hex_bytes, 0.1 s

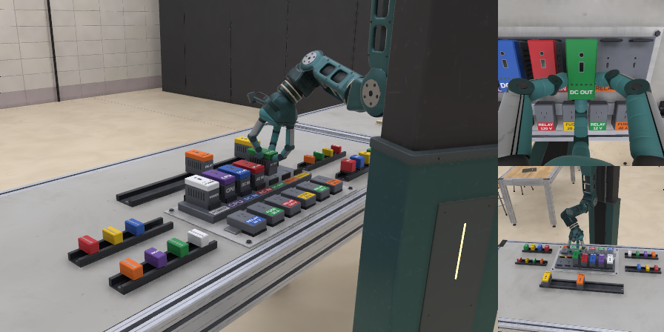R 59 343 1153, -16 98 15, 93 10 34, 31, tips 0 -26 151, 23 13 152, -16 10 150. Base. Camera 1245, 1 31 95, 100 -2 0

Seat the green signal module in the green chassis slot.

800800800800800800E44800800800800800800800800800800800800
